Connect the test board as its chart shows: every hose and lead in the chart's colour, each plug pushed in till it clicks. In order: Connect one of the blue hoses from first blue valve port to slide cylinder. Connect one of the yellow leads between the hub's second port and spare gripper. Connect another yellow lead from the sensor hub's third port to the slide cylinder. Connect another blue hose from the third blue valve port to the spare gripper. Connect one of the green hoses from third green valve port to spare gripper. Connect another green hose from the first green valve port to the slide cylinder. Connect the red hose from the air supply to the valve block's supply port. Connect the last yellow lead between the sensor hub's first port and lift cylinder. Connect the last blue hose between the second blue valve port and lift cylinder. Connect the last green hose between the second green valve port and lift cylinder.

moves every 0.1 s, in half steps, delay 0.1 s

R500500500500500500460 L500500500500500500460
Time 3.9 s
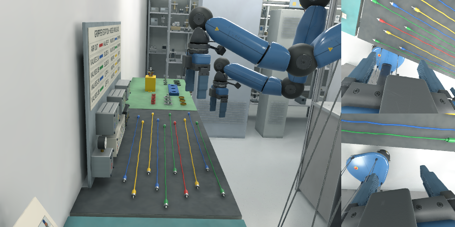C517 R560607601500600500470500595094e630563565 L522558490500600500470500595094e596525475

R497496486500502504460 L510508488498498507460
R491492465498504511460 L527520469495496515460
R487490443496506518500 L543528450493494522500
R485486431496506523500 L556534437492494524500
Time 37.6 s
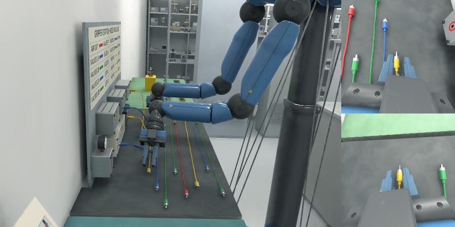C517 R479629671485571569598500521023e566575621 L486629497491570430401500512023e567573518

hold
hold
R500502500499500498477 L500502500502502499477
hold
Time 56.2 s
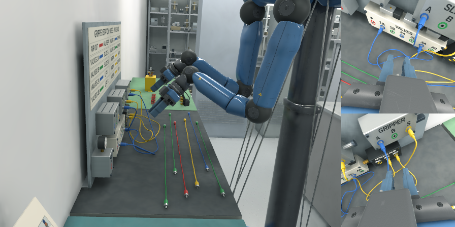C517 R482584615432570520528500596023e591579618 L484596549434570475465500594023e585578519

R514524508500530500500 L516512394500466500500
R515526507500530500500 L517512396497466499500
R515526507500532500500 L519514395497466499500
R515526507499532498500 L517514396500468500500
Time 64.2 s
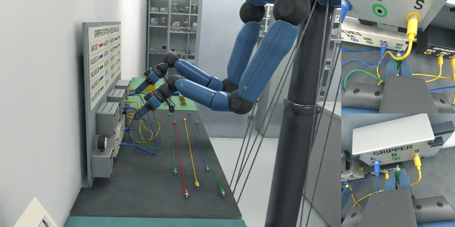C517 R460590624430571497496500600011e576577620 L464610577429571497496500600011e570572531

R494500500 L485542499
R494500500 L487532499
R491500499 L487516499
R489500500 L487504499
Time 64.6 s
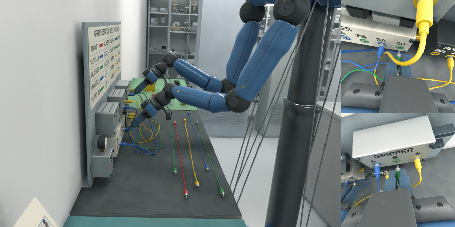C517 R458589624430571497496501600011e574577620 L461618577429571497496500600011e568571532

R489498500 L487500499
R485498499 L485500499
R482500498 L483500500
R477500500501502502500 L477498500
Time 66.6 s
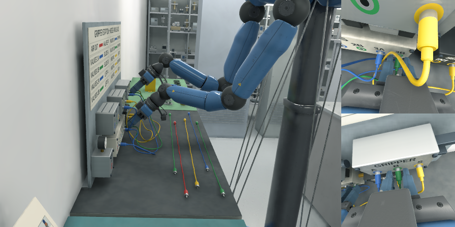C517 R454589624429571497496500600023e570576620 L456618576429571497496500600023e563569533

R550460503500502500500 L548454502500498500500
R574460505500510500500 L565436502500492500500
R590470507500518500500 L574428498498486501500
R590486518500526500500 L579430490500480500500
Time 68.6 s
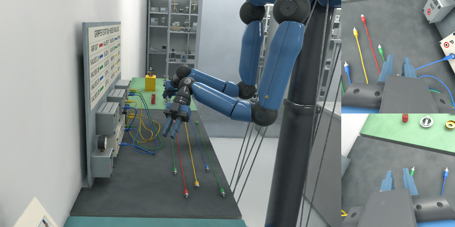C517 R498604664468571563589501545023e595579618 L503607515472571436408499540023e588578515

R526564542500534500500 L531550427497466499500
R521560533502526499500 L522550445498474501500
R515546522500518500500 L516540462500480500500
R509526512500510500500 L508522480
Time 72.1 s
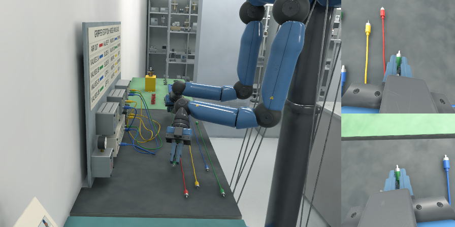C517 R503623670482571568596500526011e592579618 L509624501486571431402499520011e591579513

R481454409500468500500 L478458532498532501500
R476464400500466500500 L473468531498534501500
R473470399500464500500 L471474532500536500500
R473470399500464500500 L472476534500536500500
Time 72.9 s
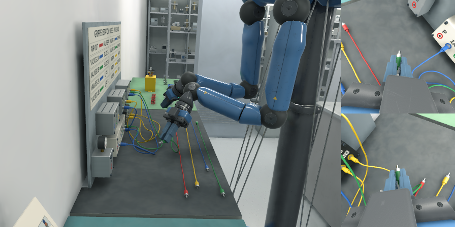C517 R494607626450571550570499571011e599579620 L497609516453571447425500566011e595579511

R476468396500464500500 L474476533500534500500
R476468396499464498500 L474476533500534500500
R477470398499464498500 L475474531501534502500
R476468400500464500500 L476474528501536502500
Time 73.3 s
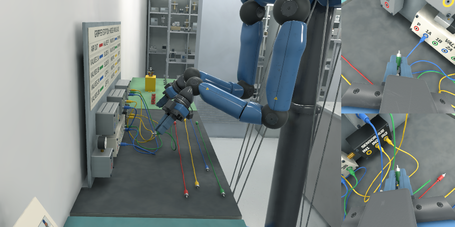C517 R489600603439571535549499587011e594579619 L491604523441571461446500584011e596579511

R477468402498464501500 L476474528500536500500
R477470404498464501500 L474476527500534500500
R471470410500464500500 L468484523502534499500
R459472419500464500500 L458496518502534499500
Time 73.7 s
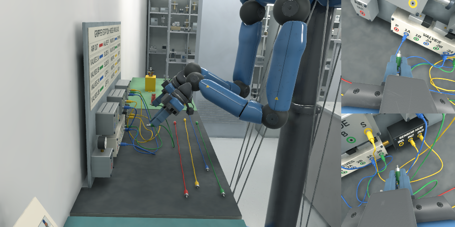C517 R484593582431571517523500597011e587579615 L486598529432571479470500595011e596579511

R433482435498468501500 L438518517500532500500
R412490452498472501500 L424538520500526500500
R420496468500480500500 L432540519500518500500
R442498481500486500500 L452530515500512500500
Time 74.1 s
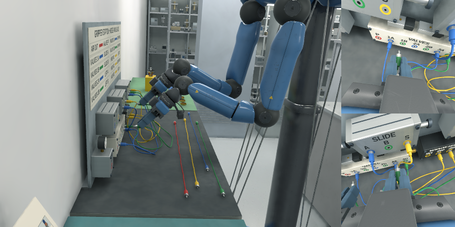C517 R469589568429571501500500600011e576577608 L472603533430571494492500600011e589578513

R469498492 L478516510
hold
R504498500
hold
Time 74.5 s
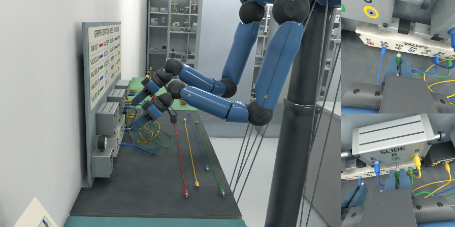C517 R463589567430571497496500600011e570575605 L467607535430571497495500600011e584578514

hold
hold
R498502501 L497502499
R498502501
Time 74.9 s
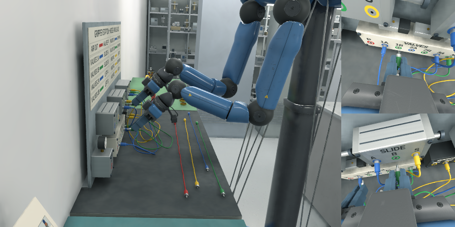C517 R463589566430571497496500600011e570575605 L467607535430571497495500600011e584578514

L500500500
hold
hold
hold
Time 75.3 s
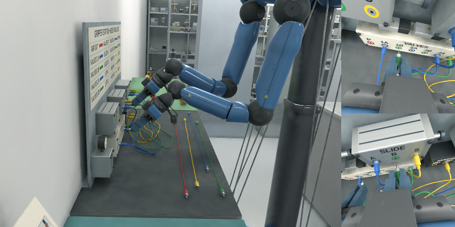C517 R463589567429571498496500600011e570575605 L467607535430571497495500600011e584578514

R497500499 L494518502501502502500
R496500500 L488536502
R494500500 L485544499
R494500500 L485542499
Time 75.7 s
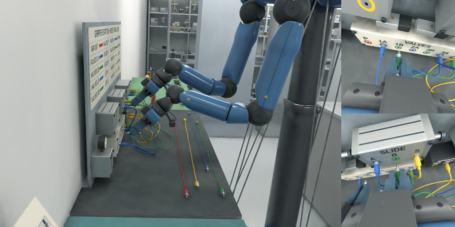C517 R462590566430571498496500600011e569575605 L465612535429570498496500600011e584578514

R493500498 L485532499
R491498499 L487516499
R489498500 L489506500
R487498500 L487500500
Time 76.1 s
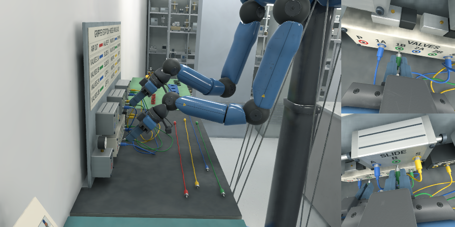C517 R460590566430571497496500600011e567574605 L461618535429570498496499600011e580577515

R485500499 L485498499
R482500498 L483500500
R477498500498500501500 L477498500
R472498500 L470498498
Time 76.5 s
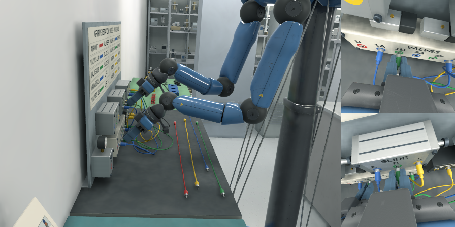C517 R458590566430571497496500600011e565574604 L459618534430571497496500600011e578577516

R472500500 L468498499
R475500501 L475500501499500503500
R487500500 L483498500
R494500500 L489498500
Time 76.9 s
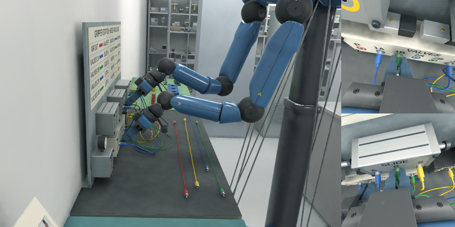C517 R456590566431572497496501600011e563573603 L458618534431572497496500600011e575576516

R496500501 L492498501
hold
R494500500501500502500
hold
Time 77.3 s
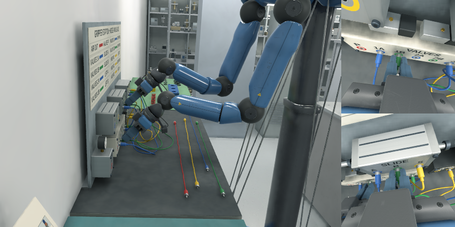C517 R456590566430571496496501600011e564573604 L458618534430572497496500600011e576576516

R494500500501500502514 L489498500501500504514
R496500501501500502512 L492498501501500504512
R498500501
R502500499 L494498502
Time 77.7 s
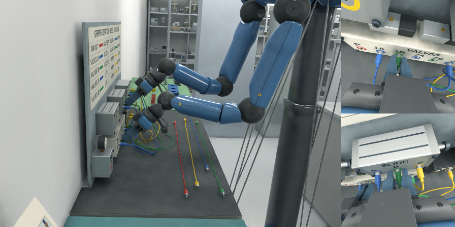C517 R456589566430571497496500600025e564573603 L458618534430571497496500600013e576576516

R504500500 L502502499
L506500500
R509494501 L510494498
R525478504 L526476497
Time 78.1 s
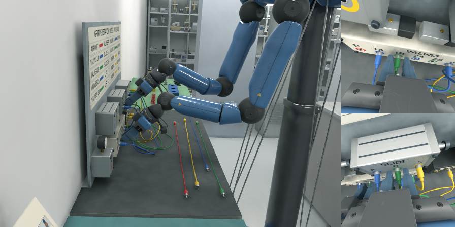C517 R457589566430571497496500600023e565573604 L458618534429570497496500600023e577577516

R544464509500502500500 L545458494500498500500
R566462512500508500500 L560440495500494500500
R583470516500516500500 L572432493500488500500
R586482530500524500500 L576430480498480501500
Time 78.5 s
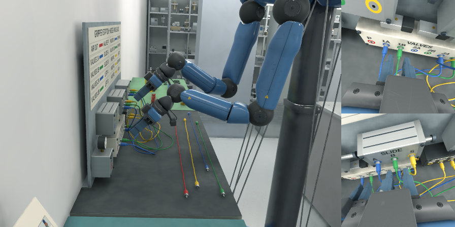C517 R468583568429571500500500600023e570575605 L468608533429570495493499600023e585578514

R580494543500528500500 L574436470498476501500
R560510548500532500500 L565458461500470500500
R540522549502534499500 L552482455499464498500
R528528552501534497500 L540500447499462498500
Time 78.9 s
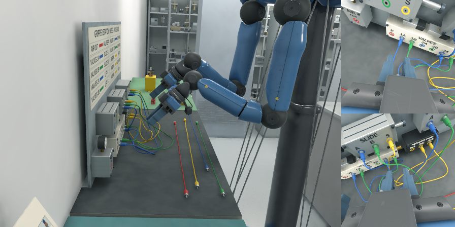C517 R484583578431571515522501598023e581578610 L484596526431570481473500596023e595579511

R526530552499534498500 L533512439500462500500
R526530554500534500500 L530516438500464500500
R527528556500534500500 L533516439500464500500
R528526560500534500500 L533514434500462500500
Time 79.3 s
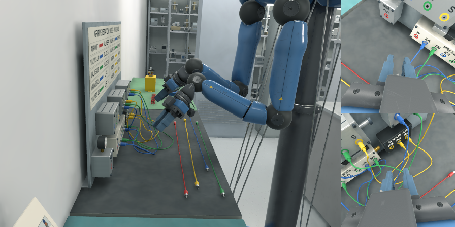C517 R489589590437571532546500589023e585578613 L492599513439571463447500585023e599579510

R529526562500534500500 L532514431499464498500
R527528562502534499500 L532514431499464498500
R527528562502534499500 L535514432498464501500
R527528562500534500500 L535516432498464501500
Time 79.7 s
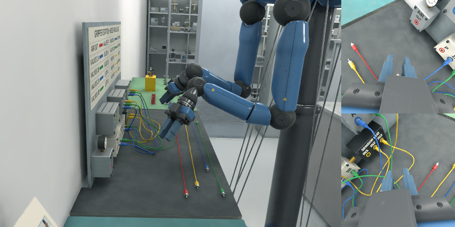C517 R495595603448571547568500574023e589579616 L499602498452571448426500567023e602579509

R529528562500534500500 L535514432500464500500
R530528564500534500500 L535512432500462500500
R529528562500532500500 L535514432500462500500
R528528560502532499500 L533516434499464498500
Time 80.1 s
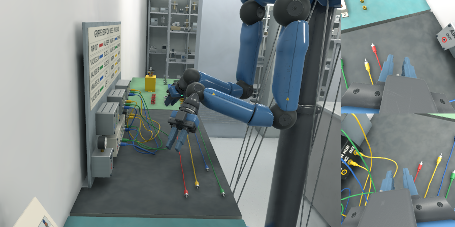C517 R503603619464571560586501551023e593579619 L508606481471571435408499540023e603579510

R528534560502534499500 L533518434499464498500
R528548560500534500500 L533534434500464500500
R528560554500530500500 L533550439498466501500
R522556541500522500500 L529548451498472501500
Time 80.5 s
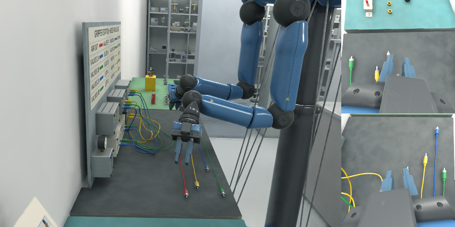C517 R508611631478571567595500531023e595579619 L514612468488571430401500517023e601579511

R514542527500516500500 L519538465500482500500
R507522514 L509522484500492500500
L503506497
hold
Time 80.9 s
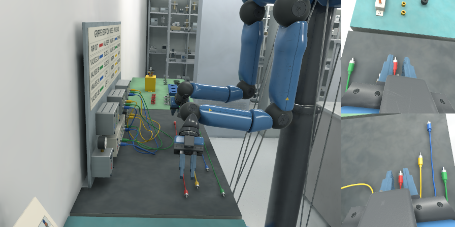C517 R511619636485571569598500521023e596579620 L518619462496570429400500505023e600579511

hold
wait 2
R502498499
L500498500
hold
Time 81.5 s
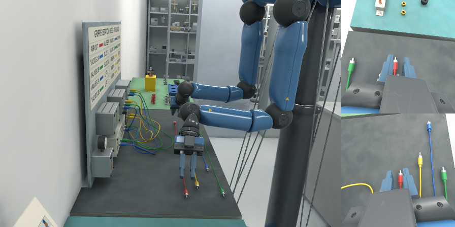C517 R511619636485571569598500521023e596579620 L518619462496570429400500506023e600579511

R500498500
hold
hold
R499524498 L501526502500506500500
R497550499 L501550502502512499500
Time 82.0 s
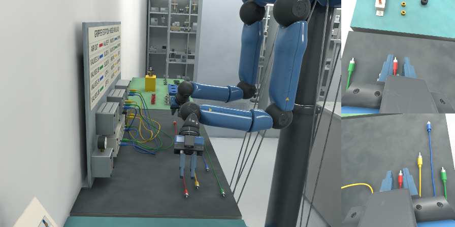C517 R511619636485571569598500521023e596579620 L518619462495570429400500506023e600579511

R500560500 L501558502502510499500
R500554500 L500554500500506500500
R500532500500500500500 L500534500
R500510500
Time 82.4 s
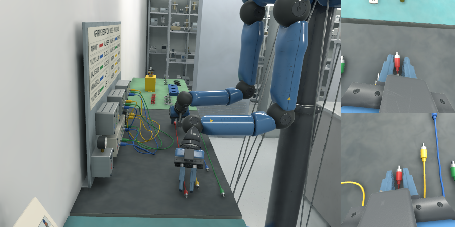C517 R510631636485571569598500521023e595579619 L518631462491571430401500512023e602579511

hold
hold
R502500499500500500477 L500500500500500500477
hold
hold
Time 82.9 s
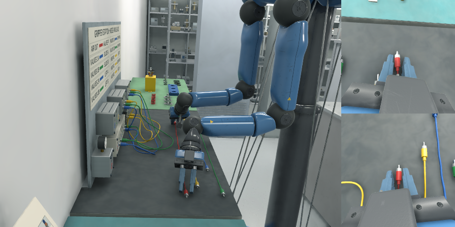C517 R511632636485570569598500521023e595579619 L518632462491570430401500513021e602579511

hold
hold
hold
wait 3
R499470492500496500500 L500474506500504500500
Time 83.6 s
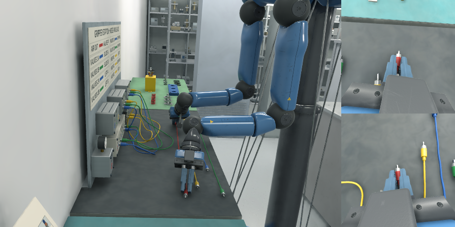C517 R511632636485570569598500521011e595579619 L518632462491571430401500513011e602579511

R498440477500490500500 L499446513500510500500
R492436450500480500500 L490438514500518500500
R484448423500474500500 L481444513500526500500
R478464406500470500500 L473458514500530500500
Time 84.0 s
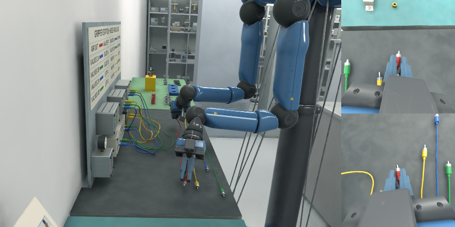C517 R509620628477571567595500532011e596579620 L517621465484571431403500523011e605578511

R473474397500470500500 L468472512500532500500
R471478393500470500500 L467478510500532500500
R472478395499468498500 L467478510500532500500
R474478395499468498500 L470476511500532500500
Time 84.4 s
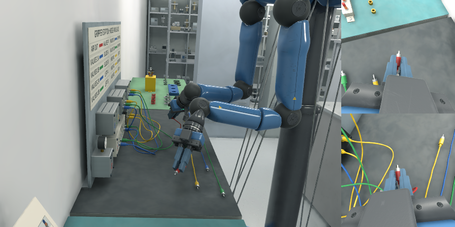C517 R504614605462570560585500553011e591579618 L510614467468571437411500546011e608578512

R473478393500468500500 L470474511500532500500
R475476392498468501500 L470476511500532500500
R475478392498468501500 L468476512501532502500
R474478395500468500500 L471476513501532502500
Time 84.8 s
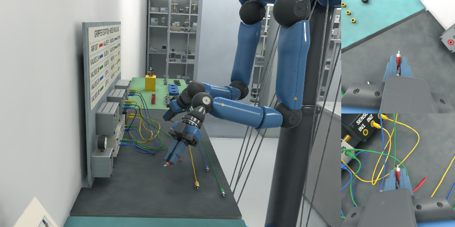C517 R498609581449571549569500572011e584578611 L503609470454571447425501566011e608578512

R474478395500468500500 L471476513500532500500
R476478394500470500500 L471476513500532500500
R478476393498470501500 L471476513500532500500
R478476393497468499500 L471478513500532500500
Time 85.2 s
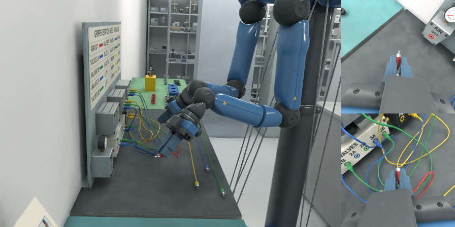C517 R492604555438570534548500588011e576575598 L495603473441571462446500584011e606578513

R478476393499468498500 L473476512501532502500
R476478396500468500500 L473476512501534502500
R477478398498468501500 L470478511500534500500
R471484400498468501500 L460490508499532498500
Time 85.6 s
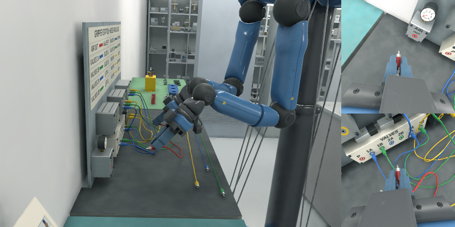C517 R487599531432571518526500597011e571570586 L489598476433571479470500595011e601579512

R459494406500466500500 L449504506500530500500
R438518431499468498500 L436524505500528500500
R423538460497472499500 L430538507500524500500
R431542481498480501500 L439536508500516500500
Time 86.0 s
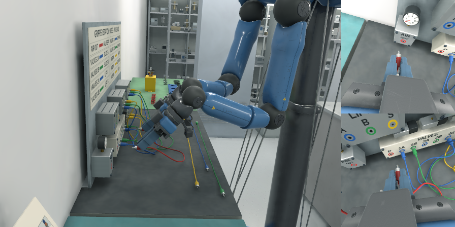C517 R477601516430571504505499600011e565566579 L477602477430571492489500599011e593579509

R450532491498486501500 L458526507500510500500
R476516498 L481514505
R495504504
hold
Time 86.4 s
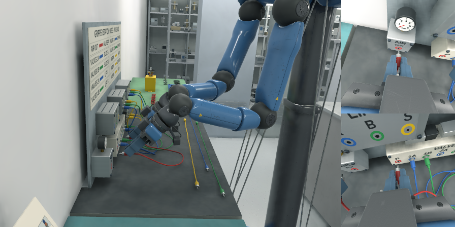C517 R468606514429571497496500600011e560562578 L469607478430571497495500600011e585578506

hold
hold
R498502501
hold
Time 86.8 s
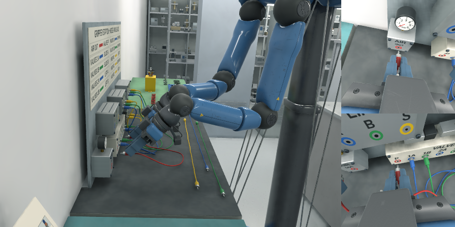C517 R468606514429571497496500600011e560563578 L470607478430571496495500600011e585578507

L500500500
hold
hold
hold
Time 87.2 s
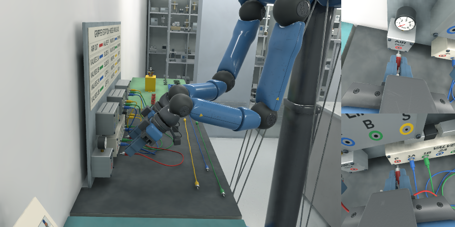C517 R468606514429571497496500600011e560563578 L469607478430571496495500600011e585578506

hold
R494520500 L494520500500502500500
R487542499 L487538500
R484548497500498500500 L483544500
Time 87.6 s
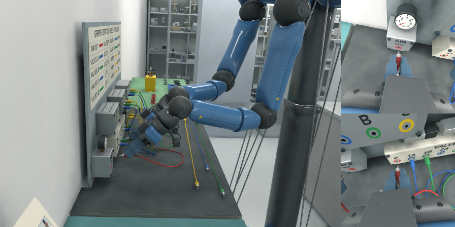C517 R467610514429571497497500600011e559562578 L468610478430571497496500600011e585578506

R482542498 L482544498501500502500
R485530499 L485530499
R487516500 L487514500
R488506502 L488504502
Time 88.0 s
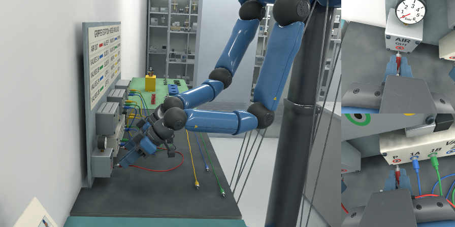C517 R463618513429571497496500600011e556559575 L465618477429570497496500600011e582578506

R487500500 L487500500
R485498499 L485498499
R482498498 L483500500
R477500500 L476500498
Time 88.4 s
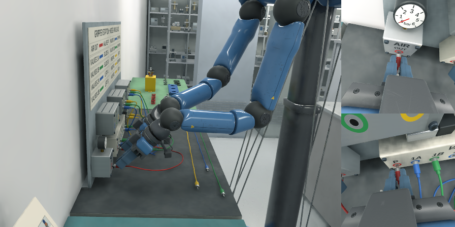C517 R460618513429571497496500600011e553557574 L462618478429571497496500600011e579577505

R472500500 L470500498
R471500498 L470500498
R474500499 L476500498
R487500499 L484500497
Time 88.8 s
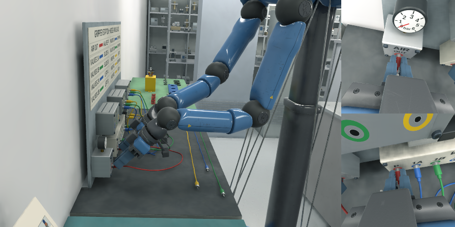C517 R458618513430571497496500600011e550553571 L460618477430572497496500600011e576576504

R496500500 L490500497
L491500499
L491500499499500503500
R494500500 L489500500
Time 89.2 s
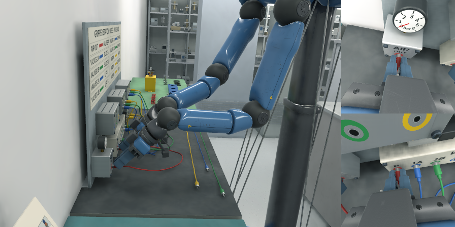C517 R458618513430571497496500600011e551554572 L460618477430571497496500600011e577576504

hold
R494500500501500502514 L489500500501500502514
R496500501501500502512 L491500499501500502512
L494500500
R498500501
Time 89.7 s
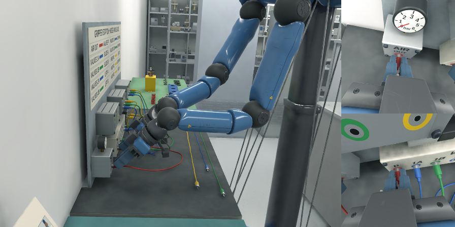C517 R458618513429571497496500600011e551554572 L460618477430571498496500600015e577576504

R501500502 L503500501
L506498500
R508494499 L508496499
R528476500 L522482501
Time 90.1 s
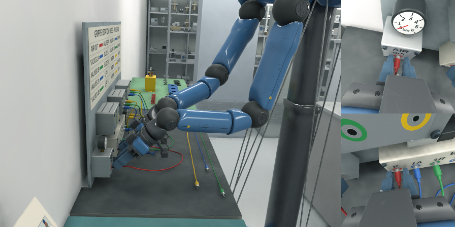C517 R458619514429571497496500600023e551555573 L460618478429571498496500600023e577576504

R548456504500502500500 L537464501
R564438506500508500500 L549450501498496501500
R574426509500514500500 L558444500498492501500
R578428520500518500500 L559444499500490500500
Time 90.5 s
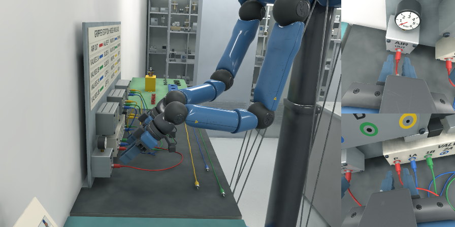C517 R467610514429571499498500600023e559562577 L467611477429571496495500600023e584578506

R574438534500524500500 L559446497500486500500
R563460562502528499500 L561450497500480500500
R552482588502530499500 L561460499500478500500
R541500600500532500500 L554478501500474500500
